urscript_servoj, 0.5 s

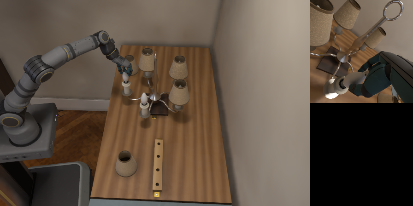R joints -3 35 43 75 121 -71 -96, 553 205 236, -1 2 -100, 87 -49 -2, 18, tips 14 17 104, 14 58 105, 6 37 55. Torso joints 495. Base. Camera 563 -802 1165, 9 65 -76, 99 -13 1
servoj([-0.0486, 0.6056, 0.7475, 1.3137, 2.1049, -1.2421, -1.6712])
rq_move(197)
set_thumb([0.014, 0.017, 0.104])
set_index([0.014, 0.058, 0.105])
set_middle([0.006, 0.037, 0.055])
set_torso([0.495])
set_base([0.000, 0.000, 0.0000])

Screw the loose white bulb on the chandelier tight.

rq_move(239)
set_thumb([0.003, 0.028, 0.104])
set_index([0.024, 0.048, 0.104])
set_middle([0.006, 0.037, 0.058])
set_base([0.000, 0.000, 0.0002])
